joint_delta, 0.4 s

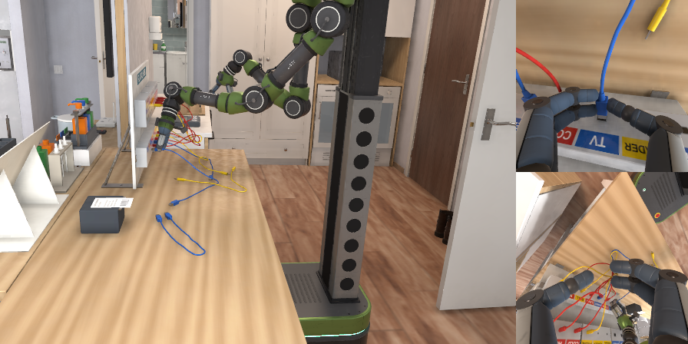R joints 34 -6 136 11 -87 -163, 423 -369 1033, 22 26 -94, -76 64 0, 20, tips 0 -19 130, 12 18 131, -12 18 131. L joints -25 34 60 -35 -92 -66, 676 2 904, 25 -16 -95, 10 98 -14, 9, tips 0 13 128, 12 -13 130, -12 -12 131. Torso joints 688. Base. Camera 528 1843 1429, -13 -94 -31, -99 12 5

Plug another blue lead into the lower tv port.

R499501499499500501500t500500500i500500500m500500500 L504517470501513504491t500491495i500511492m500510494 B500500500
